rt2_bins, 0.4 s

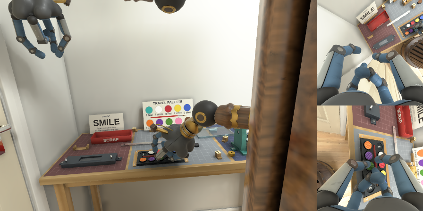R 473 92 27, 54 39 -74, 58 -81 0, 12, tips 0 -11 177, 32 0 179, 0 21 177, 26 0 113. L 541 433 448, 39 0 -92, 0 -100 0, 30, tips 0 22 179, 50 0 179, 0 -27 179, 26 0 114. Camera -128 247 402, 94 -25 -25, -27 -96 -6

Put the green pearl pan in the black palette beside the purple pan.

0 128 128 128 128 128 128 230 128 120 131 130 128 128 128 137 131 128 128 128 128 128 128 128 128 128 217 128 128 128 128 128 128 128 128 128 128 128 128
